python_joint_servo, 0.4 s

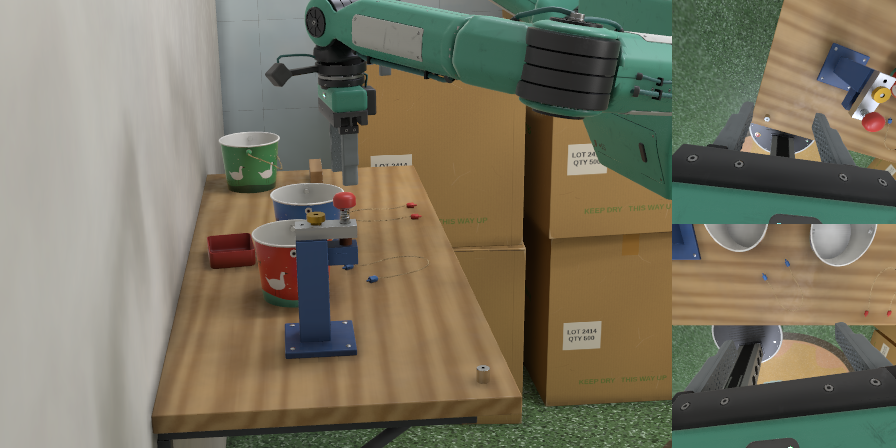R joints 144 72 -125 121 -68 98 -135, 435 -381 402, 0 0 -100, 0 -100 0, 110. L joints 102 27 -91 91 -80 94 -118, 611 91 340, 0 0 -100, -3 -100 0, 66. Torso joints 691. Base. Camera 942 1497 734, -21 -93 -31, -97 23 -3
right.servo_j([2.515, 1.264, -2.175, 2.109, -1.195, 1.704, -2.354])
right.gripper.move(0.110)
left.servo_j([1.773, 0.473, -1.596, 1.586, -1.391, 1.636, -2.055])
left.gripper.move(0.066)
torso.move(0.691)
base.move(0.000, 0.000, 0.000)

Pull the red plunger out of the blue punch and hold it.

right.servo_j([2.516, 1.264, -2.175, 2.109, -1.195, 1.704, -2.353])
left.servo_j([1.725, 0.296, -1.596, 1.554, -1.418, 1.593, -1.994])
left.gripper.move(0.056)
